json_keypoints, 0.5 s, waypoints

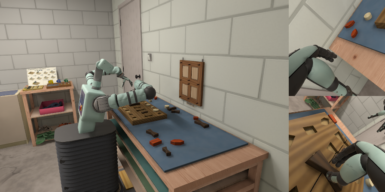R 431 70 79, 1 1 -100, -4 100 1, 21, tips 13 24 104, 17 57 106, 4 57 105. L 498 460 145, 0 -1 -100, -97 25 0, 81, tips 13 10 103, 18 -89 104, 3 -90 105. Base. Camera -111 -1420 568, 38 89 -27, 91 -40 -3
{"right": {"points": [430.5, 69.5, 198.8, 432.2, 49.9, 78.7, 430.7, 90.7, 79.0], "thumb": [12.8, 23.5, 103.7], "index": [16.8, 56.8, 105.6], "middle": [4.0, 57.3, 105.3]}, "left": {"points": [498.9, 461.0, 264.8, 449.6, 473.0, 144.9, 546.9, 447.4, 144.6], "thumb": [12.7, 10.4, 103.3], "index": [17.8, -89.1, 104.3], "middle": [3.4, -89.5, 105.2]}, "base": [0.0, 0.0, 0.000]}

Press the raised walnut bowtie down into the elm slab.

{"right": {"points": [431.6, 45.9, 201.2, 432.2, 17.3, 81.3, 431.8, 73.9, 81.1], "thumb": [13.0, 15.6, 104.7], "index": [17.9, 64.0, 105.6], "middle": [4.0, 64.0, 105.3]}, "left": {"points": [498.5, 460.4, 265.0, 449.3, 472.4, 145.2, 546.5, 446.8, 144.8]}}
